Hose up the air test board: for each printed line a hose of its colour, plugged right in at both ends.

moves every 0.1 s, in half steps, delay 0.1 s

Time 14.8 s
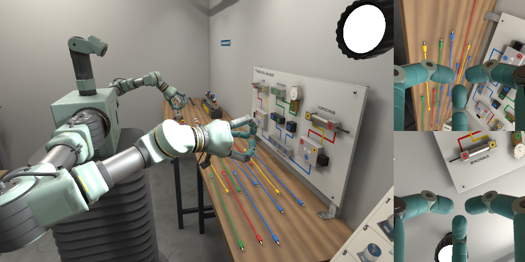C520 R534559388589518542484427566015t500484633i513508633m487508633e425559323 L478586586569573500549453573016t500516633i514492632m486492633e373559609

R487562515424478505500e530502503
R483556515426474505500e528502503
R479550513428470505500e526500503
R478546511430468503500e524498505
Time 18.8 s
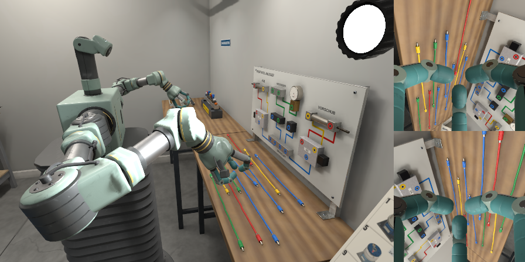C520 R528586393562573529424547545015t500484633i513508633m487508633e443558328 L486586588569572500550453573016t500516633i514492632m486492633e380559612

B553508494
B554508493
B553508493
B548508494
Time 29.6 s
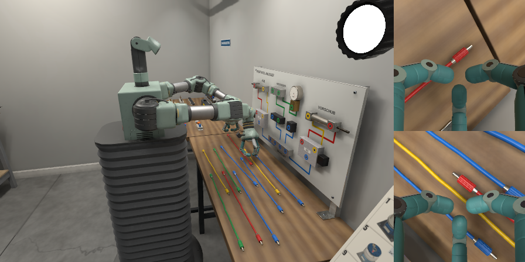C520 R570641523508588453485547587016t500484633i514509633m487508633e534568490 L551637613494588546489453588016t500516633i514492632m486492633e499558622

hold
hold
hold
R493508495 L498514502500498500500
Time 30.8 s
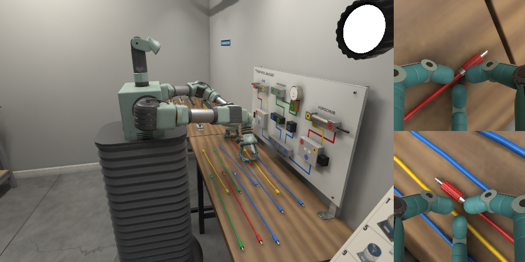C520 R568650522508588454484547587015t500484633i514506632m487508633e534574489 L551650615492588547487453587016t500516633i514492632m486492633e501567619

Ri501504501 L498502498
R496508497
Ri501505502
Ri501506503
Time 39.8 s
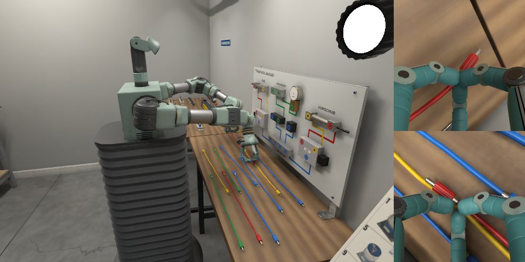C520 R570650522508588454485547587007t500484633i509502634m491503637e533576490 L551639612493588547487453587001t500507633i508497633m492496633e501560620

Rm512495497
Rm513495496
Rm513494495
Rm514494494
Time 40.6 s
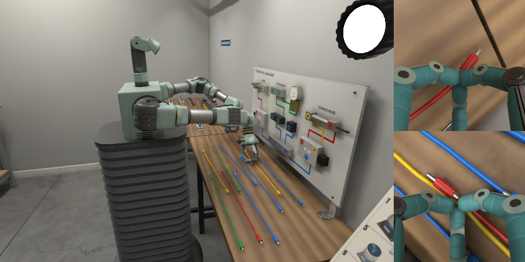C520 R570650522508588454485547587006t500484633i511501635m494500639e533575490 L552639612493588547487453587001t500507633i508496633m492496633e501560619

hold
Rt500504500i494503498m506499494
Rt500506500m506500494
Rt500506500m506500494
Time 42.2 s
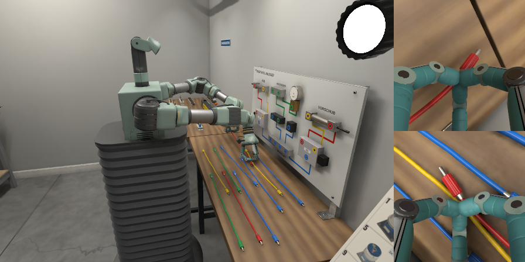C520 R570649522508588454485547587000t500495634i508502631m495503636e533575490 L552639613493588547487453587001t500507633i508497633m492496633e501560620

R495440503
R496454501t500522478
R496472499
hold
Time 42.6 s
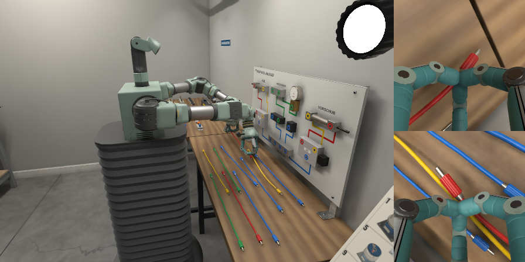C520 R570640523508588454485547587000t500495634i508502631m495503636e534569490 L552639612493588547487453587001t500507633i508497633m492496633e501560620

hold
hold
hold
hold
hold
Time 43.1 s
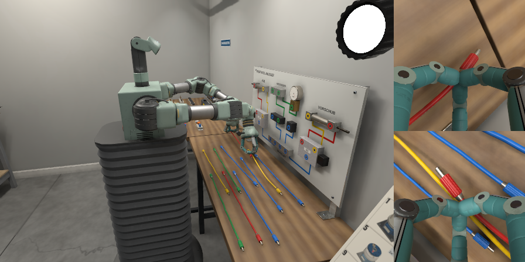C520 R570639523508588454485547587000t500495634i508502631m495503636e534568490 L552639612493588547487453587001t500507633i508497633m492496633e501560620

R498496498
hold
hold
hold
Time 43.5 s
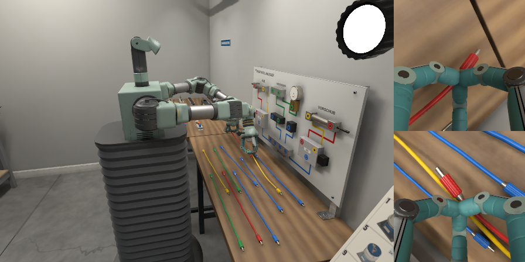C520 R570639523508588454485547587000t500495634i508502631m495503636e534568490 L552639612493588547487453587001t500507633i508497633m492496633e501560620

hold
R497512493
R498528488
R499544484
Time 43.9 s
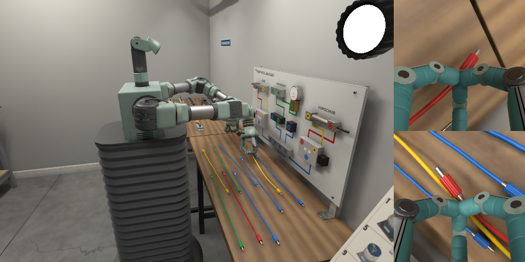C520 R570640523508588454485547587000t500495634i508502631m495503636e534568490 L552639612493588547487453587001t500507633i508497633m492496633e501560620

R499550484
R498546488
R497536491
R497524495
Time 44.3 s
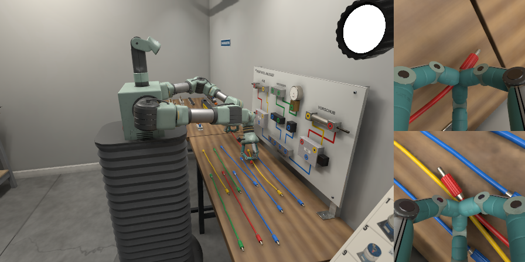C520 R570648521508588454485547587000t500495634i508502631m495503636e534573489 L552639612493588547487453587001t500507633i508497633m492496633e501560620

R499514496
hold
hold
hold
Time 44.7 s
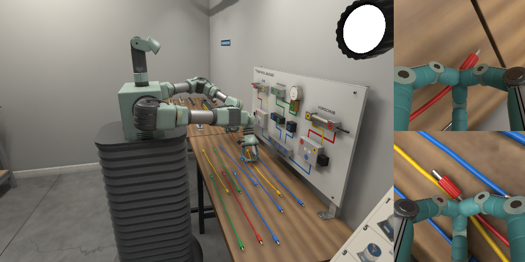C520 R570651522508588454485547587000t500495634i508502631m495503636e533576490 L552639612493588547487453587001t500507633i508496633m492496633e501560620

hold
hold
R496498497
hold
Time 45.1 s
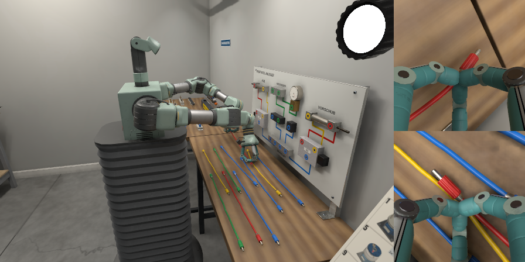C520 R570651522508588454485547587000t500495634i508502631m495503636e533576490 L552639612493588547487453587001t500507633i508496633m492496633e501560620

hold
hold
R496496497
hold
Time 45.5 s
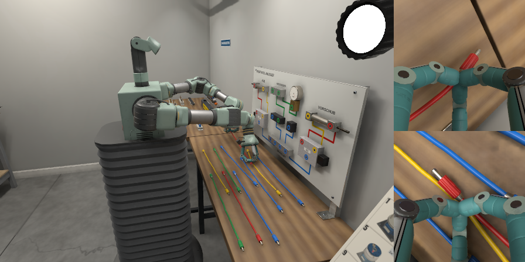C520 R570651522508588454485547587000t500495634i508502631m495503636e533576490 L552639612493588547487453587001t500507633i508496633m492496633e501560620

hold
hold
hold
hold
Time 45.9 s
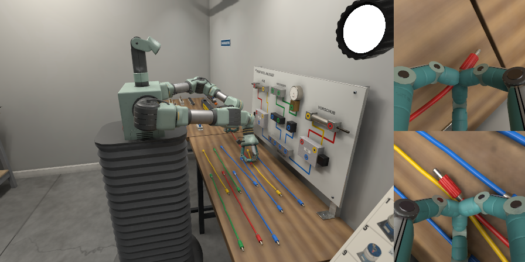C520 R570651522508588454485547587000t500495634i508502631m495503636e533576490 L552639612493588547487453587001t500507633i508496633m492496633e501560620

hold
hold
hold
Rt500518482i478490479m526485470
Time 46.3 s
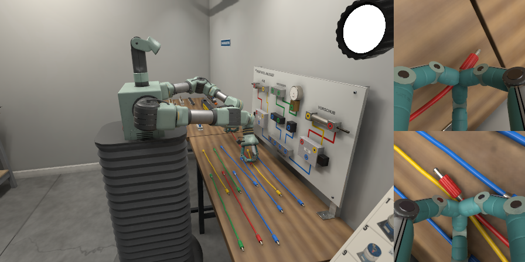C520 R570651522508588454485547587000t500495634i508502631m495503636e533576490 L552639612493588547487453587001t500507633i508496633m492496633e501560620

Rt500505491i489496491m511493485
Rt500493497i502504499m495502495
Rt500490499i506506501m491505497
Ri507507503m491506499
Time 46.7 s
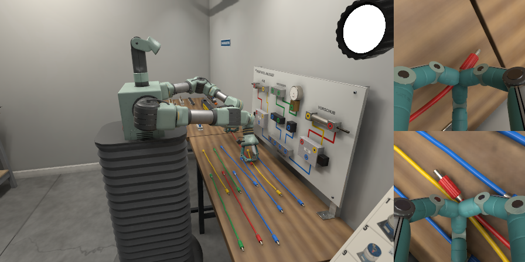C520 R570651522508588454485547587001t500491631i508503630m493504632e533576490 L552639612493588547487453587001t500507633i508497633m492496633e501560620

Rt500495501i507506504m494504501
Ri506505503
Ri505505503
Ri505505503
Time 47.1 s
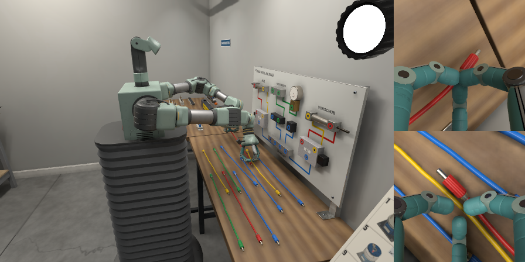C520 R570650522508588454485547587015t500484632i513507631m486508632e533576490 L552639612493588547487453587001t500507633i508497633m492496633e501560620

Ri504505504
Ri504505504m501500500
hold
R494500499i504505504
hold
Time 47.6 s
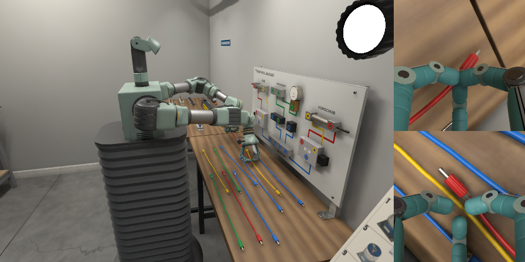C520 R570650522508588454485547587016t500484632i514507631m486508632e533576490 L552639612493588547487453587001t500507633i508497633m492496633e501560620

Ri491495501m509495501
hold
Ri491495501m509495501
Ri491495500m509495500
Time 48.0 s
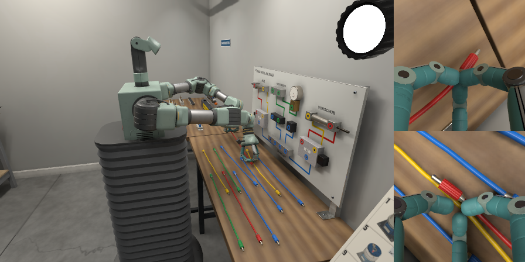C520 R570650522508588454485547587007t500484632i508504632m492505634e533576490 L552639612493588547487453587001t500507633i508497633m492496633e501560620

Ri491496500m509495500
Ri490496500m510495499
Ri489496498m512495496
Ri488496495m513495494
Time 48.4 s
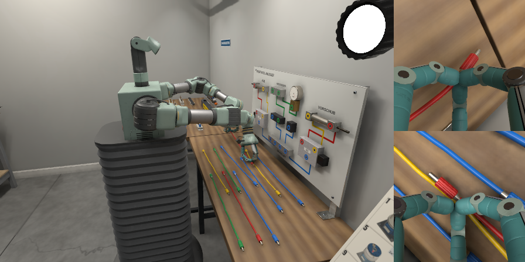C520 R570650523508588454485547587002t500484632i505500636m494501638e533575490 L552639612493588547487453587001t500507633i508496633m492496633e501560620

hold
Ri488497494
Ri488498494
hold
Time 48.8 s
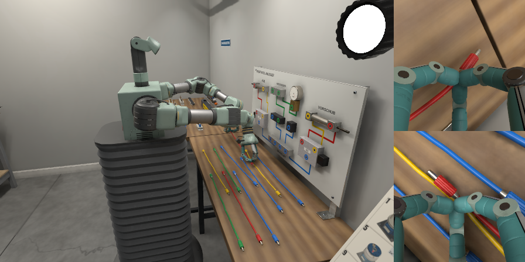C520 R570650523508588454485547587002t500484632i505498638m495499639e533575490 L552639612493588547487453587001t500507633i508496633m492495633e501560620

hold
Rt500506500i495502495m506501494
R500508486
R500510486t500506500i495502495
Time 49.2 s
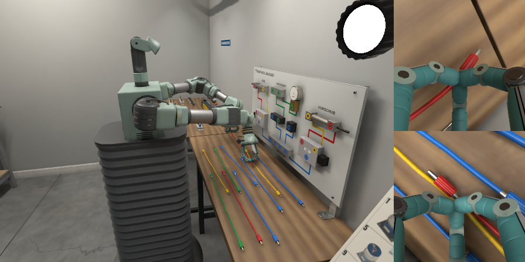C520 R570650523508588454485547587000t500487633i505499637m494500638e533575490 L552639612493588547487453587001t500507633i508496633m492495633e501560620

R500508488t500505500
Rt500505500m506499496
Rt500506499i495500497
Rt500506499
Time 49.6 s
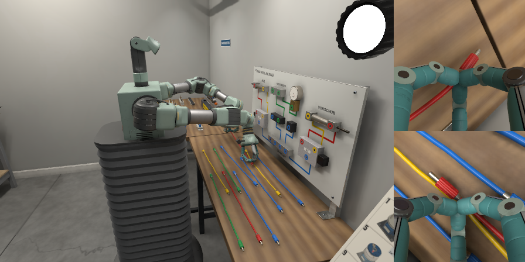C520 R570650522508588454485547587000t500490634i506501635m494502637e533576490 L551639612493588547487453587001t500507633i508496633m492495633e501560619

Rt500506499i495500497
Rt500506499i496500497
R499504494t500507498m505498496
R496498497t500507498
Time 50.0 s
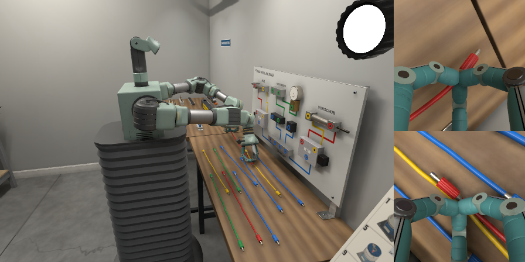C520 R570650522508588454485547587000t500493634i507502635m495503636e533576490 L552639612493588547487453587001t500507633i508496633m492495633e501560619

R496482501t500507498i496499497
R495466505t500505496i491496494m510494492
R495446507t500512490i482490484m519487482
R495438505t500518483i475484472m527482469
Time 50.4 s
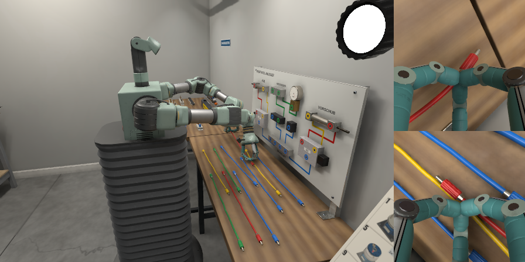C520 R570647522508588454485547587000t500494634i506505635m495505636e533574490 L552639612493588547487453587000t500507633i508497633m492496633e501560620

R495446503t500522480i472483466m530481463
R496460501
R496476499t500503497i496497496m503497495
Rt500501498i498498497m500498497
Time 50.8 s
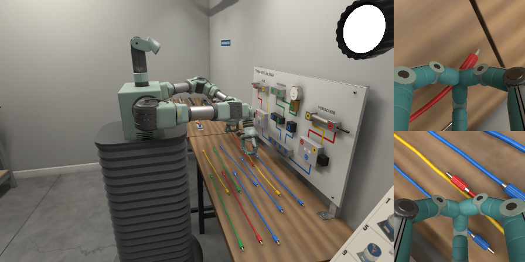C520 R570640523508588454485547587000t500494634i506503635m496504635e534569489 L551639612493588547487453587000t500507633i508497633m492496633e501560620

Rt500502497i496497495m502497495
Rt500509493i488492488m511491487
Rt500506495i491494492m509493491
Rt500503498i496497496m504496496
R499508494500502500500t500500499i498499498m501498497
R500524490t500495500i504502499m496501499
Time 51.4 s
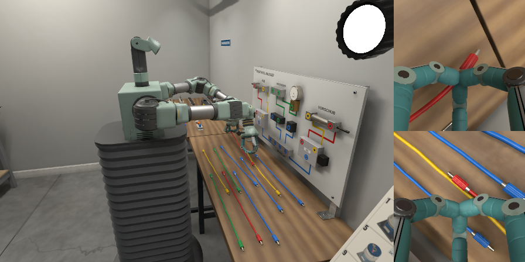C520 R570639523508588454485547587000t500493632i506503633m494504634e534568489 L552639612493588547487453587000t500507633i508497633m492496633e501560620

R500542488t500490500i508505499m491504499
R500554486500502500500t500490501i509505500m491504500
R500552486
R498542489t500498500i503502500m497502500
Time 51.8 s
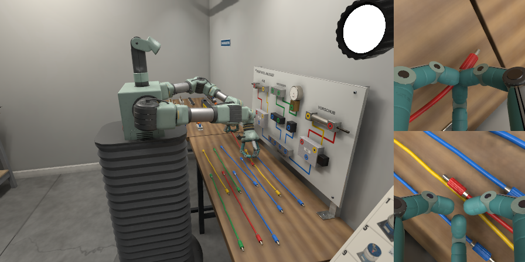C520 R570646522507588453486547587016t500483633i514508632m486507633e534572490 L552639612493588547487453587000t500507633i508497633m492496633e501560620

R497528493m500501500
R497516495i499500500
R497508495t500501500m501500500
Ri499500501
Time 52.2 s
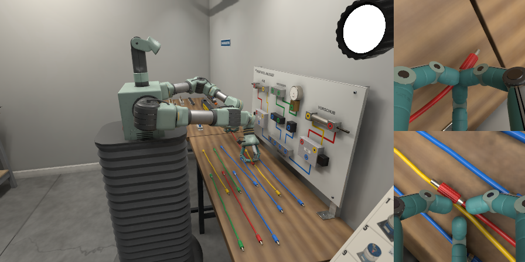C520 R570651521507588453486547587018t500483632i514508632m485509633e533576490 L552639612493588547487453587000t500507633i508497633m492496633e501560620

hold
Rt500501501i499501502m501500500
hold
Rt500502501
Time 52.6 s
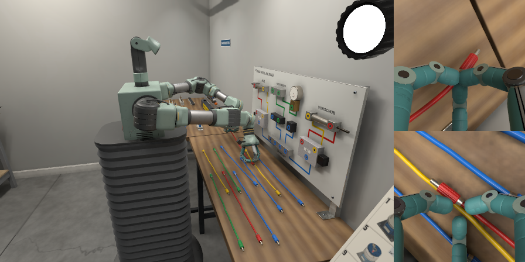C520 R570651521507588453486547587017t500483632i514507632m486508633e533577490 L552639612493588547487453587000t500507633i508497633m492496633e501560620

hold
Ri491495501m509495501
Rm509495502
Ri491495501m509495501
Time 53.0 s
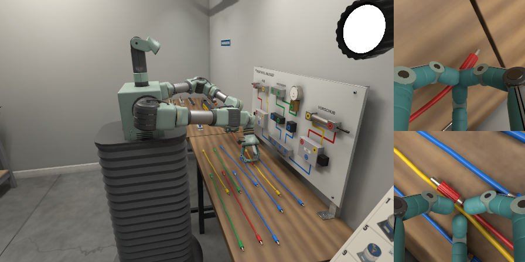C520 R570651522507588453486547587011t500485633i511506633m489507634e533577490 L552639612493588547487453587001t500507633i508496633m492496633e501560620

Ri490496501m509495501
Ri490496501m510496501
Ri489497500m511496499
Ri487496497m513495496
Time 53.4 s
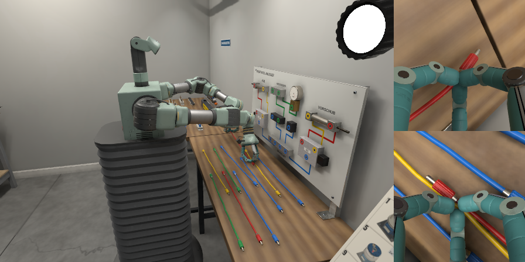C520 R570650523507588454486547587007t500485633i509501638m491502639e533576491 L551639612493588546487453587001t500507633i508496633m492495633e501560620

Ri486496495m514495494
Ri485496493m515495493
R501510484i485496493m516495493
Rm516496492
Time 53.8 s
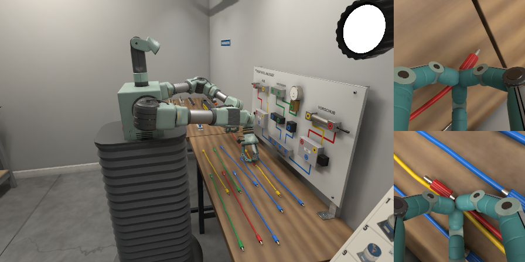C520 R570650523507589454486546587006t500485633i508499639m491500640e533576491 L552639612493588546487453587001t500507633i508496633m492495633e501560619

Rm516496492
hold
hold
Rt500506499i492502493m509501492
hold
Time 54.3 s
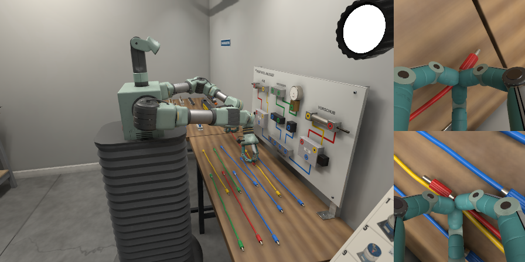C520 R570650523507589454486547587006t500485633i508498640m491499640e532576491 L552639612493588546487453587001t500506633i508496633m492495633e501560619

Rt500506500
Rt500505500
Rt500505500i492501496m508499495
Rt500506499m508499495
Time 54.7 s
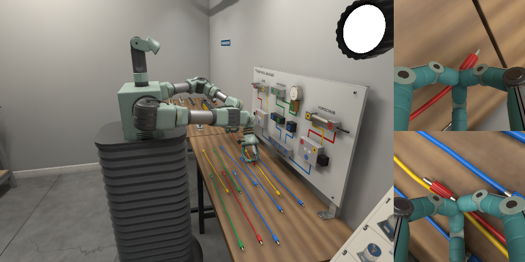C520 R570650522507588454486547587003t500491633i510501637m491502637e532576491 L552639612493588547487453587001t500507633i508496633m492495633e501560619

Rt500506499i493500496m508499495
Rt500506499i493500496m507499496
Rt500502498i492499495m508498494
R497502493t500507493i483494488m516493487
R496494497t500514488i475489478m525488477
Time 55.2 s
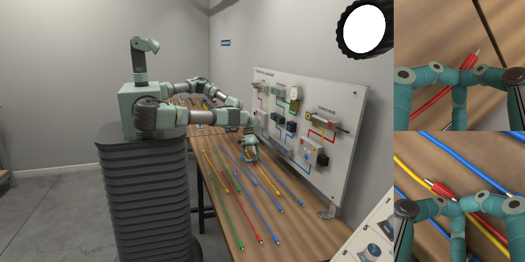C520 R570650522507588454486547587001t500495634i510502636m490503637e533576490 L552639612493588547487453587001t500507633i508496633m492495633e501560619

R496478499t500520481i468485465m532484464
R498460502t500520481
R498444502
R495438503
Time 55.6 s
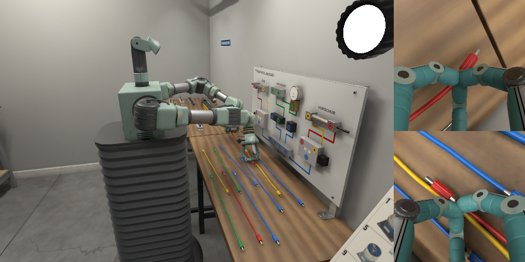C520 R570649522507588453486547587000t500497632i510500635m490501635e533575490 L552639612493588547487453587000t500507633i508496633m492495633e501560620

R495446503 Lt500480481
R496460501
R496476499
hold
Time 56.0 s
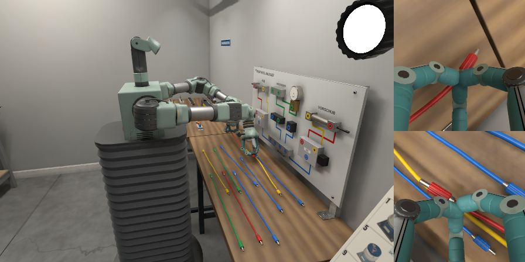C520 R570640523507588453486547587000t500497632i510499635m490500635e534569490 L552639612493588547487453587000t500507633i508496633m492496633e501560620

hold
hold
hold
R499512492
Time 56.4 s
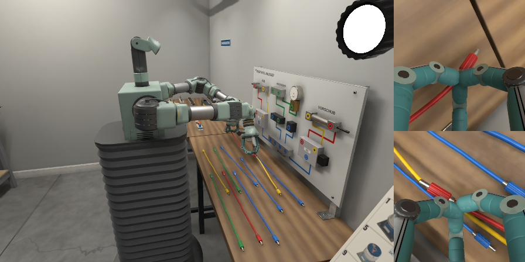C520 R570639523507588453486547587000t500497632i510499635m490500635e534569490 L552639612493588547487453587000t500507633i508496633m492496633e501560620

R500528488
R498544486
R498550486500500498500
R498546488
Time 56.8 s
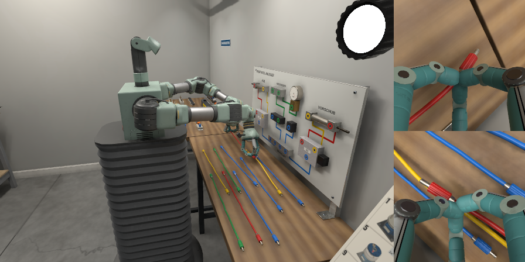C520 R570643523507588453487547587000t500497632i510499635m490500635e534571490 L552639612493588547487453587000t500507633i508496633m492496633e501560620

R500538490 Lm528516470
R500526490
R500516490t500518482
hold
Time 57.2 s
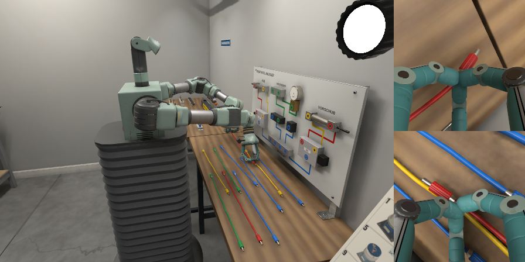C520 R570650522507588454487547587000t500497632i510500635m490501635e533576490 L552639612493588546487453587000t500506633i508496633m492495633e501560620

hold
hold
hold
hold
